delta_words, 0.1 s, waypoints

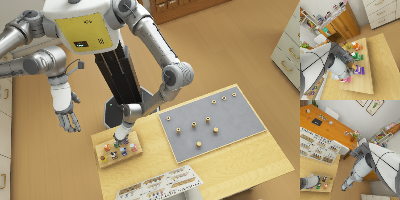R -374 706 370, 0 100 0, 5 0 -100, 104, tips 9 -10 133, 25 112 135, 7 113 135, -11 113 131. L -306 1160 431, 0 100 -1, 71 0 71, 16, tips 16 -34 134, 26 -66 136, 7 -66 135, -11 -44 64. Base. Camera 1253, -11 86 50, 99 13 0

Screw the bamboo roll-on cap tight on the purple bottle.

R left 1 L right 3 down 2 tipaway 1 cw 54 close 14t501484495i498509497m500507497r500498497 B500500500
